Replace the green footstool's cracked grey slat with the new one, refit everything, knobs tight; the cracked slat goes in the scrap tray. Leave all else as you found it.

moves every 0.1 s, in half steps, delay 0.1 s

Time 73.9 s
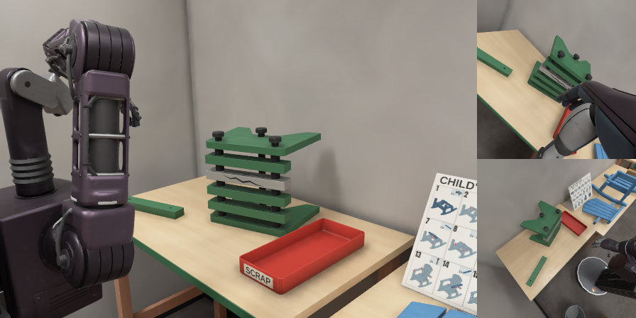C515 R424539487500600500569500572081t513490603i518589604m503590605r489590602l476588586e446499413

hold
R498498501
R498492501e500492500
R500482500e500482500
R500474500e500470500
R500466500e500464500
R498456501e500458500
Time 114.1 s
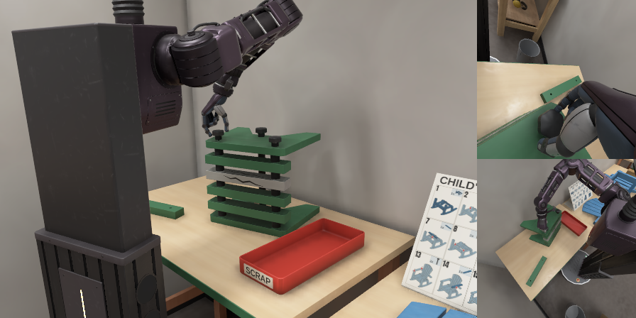C515 R481560566526596493407527525028t513512605i513567605m505537562r492534554l481534548e527479521

R498500504501620502500
R499496503503600501500e405416510
R499496503503574501500e448458502
R500498500504556502500e482484498
R503500501504554502500e502498499
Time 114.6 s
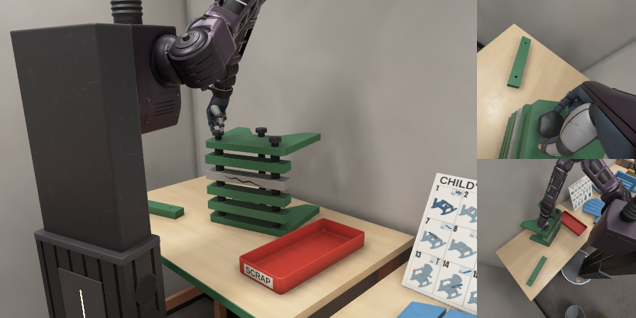C515 R481560567512597478457525587028t513512605i513567605m505537562r492534555l482533550e510460521

R502500499504564502500e535522495
R500500500506590501500e571558494
R501500502510614500500e579588501
R503498501512626496500e549592517
R503498498509626496500
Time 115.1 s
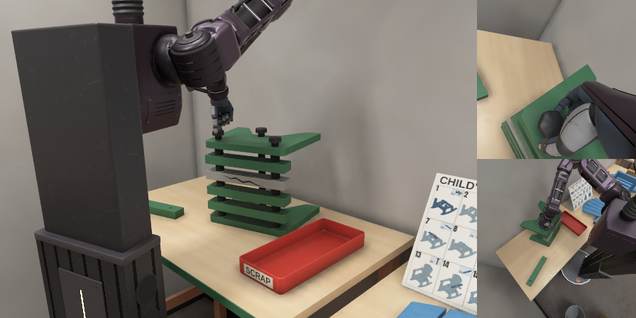C515 R482560566494598481528520594028t513512605i513567605m505537563r492534555l482533550e521469521

R499498496507626493500e449514543
R495500496504624492500e411478547
R495500496503624491500
R498500497502626489500e426502537
R499500496499626488500e422500532
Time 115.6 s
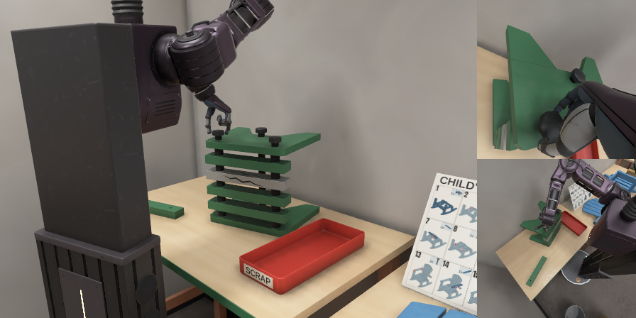C515 R482560566488599498598512518028t513512605i513567605m505537563r492534555l482533550e510474530

R498498497499606491500e428492523
R494498499499562496500
hold
R501500497
hold
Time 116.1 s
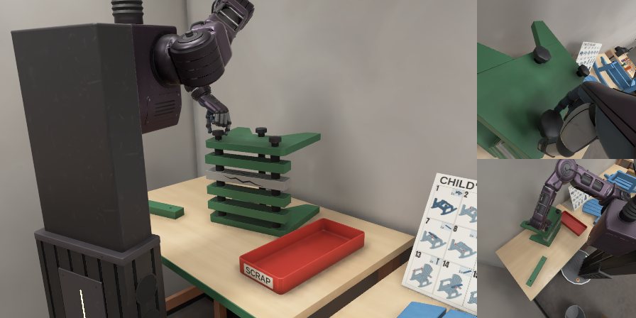C515 R481560566494600503591507459028t513512605i513567605m505537563r492534555l482533550e498474535

hold
hold
R497500499500498500500t500505500i500495500
R497500499500496500500
R497500499500494500500t500505500i500495500
R497498499500484500500t500504500i500495500
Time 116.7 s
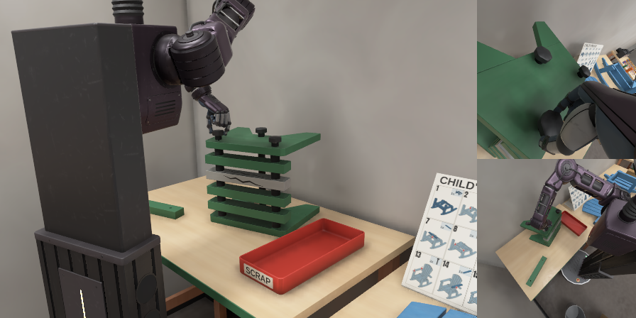C515 R482560566493600503592507461022t513516605i513563605m505537563r492534555l482533550e498474535

R500498500500452500500t500504500i500495500e520500494
R500500500500420500500t500503499e542504488
R500500500500400500500t500508498i501491498m500500498r500500498l500500499e559512483
R498498501502396499500t500514497i502487497m500500497l500500498e548494479
R498498501502394499500r500500497e538478474
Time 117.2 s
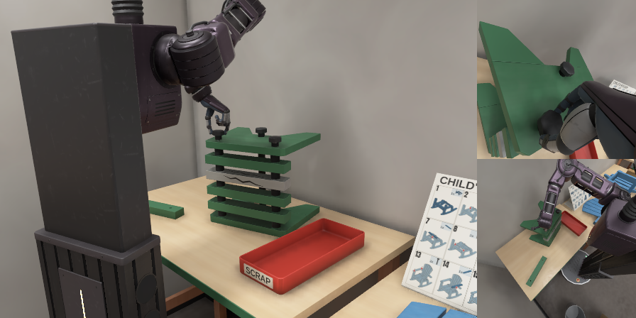C515 R482560566493600498598507517019t513517604i512560605m506537561r492534554l482533549e505475533

R497498502500394500500t500515497i502486497m500500497l501500498
R496498501500394500500i502487497r500500498l501501498e570504461
R497498499501394502500m500500497r500500498e601544452
R498498501501396502500r499500498l500500498e602550447
R498498501500396500500
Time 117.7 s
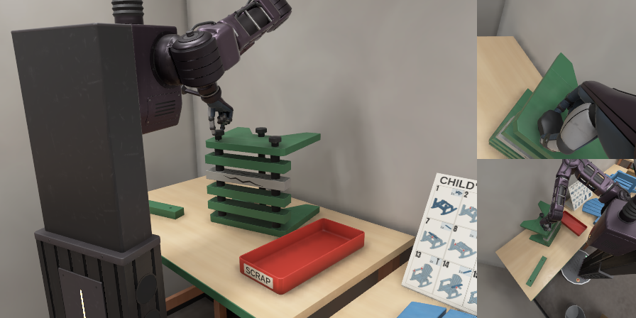C515 R481560566497600493545507589018t513518605i513560605m506537557r492534551l483533546e520475524

R496500501502396499500m500500498r500500498l500500498
R496498501500396500500
R497500499500404500500e517482471
R496500498498414501500m500500498r500501498l500501499
R496500498498424501500e460442509
